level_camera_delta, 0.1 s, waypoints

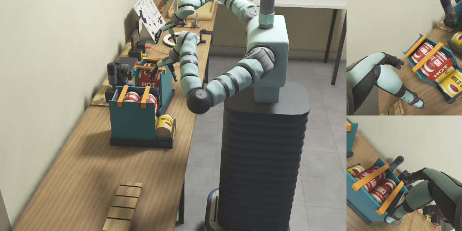R -41 834 2025, 0 100 0, -99 0 15, 81, tips 13 -10 103, 18 89 104, 3 90 105. L -45 830 1615, 0 100 0, 100 0 -10, 81, tips 12 10 103, 18 -89 104, 3 -89 106. Base. Camera 1177, 0 53 85, 100 1 0

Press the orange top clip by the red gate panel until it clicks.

done
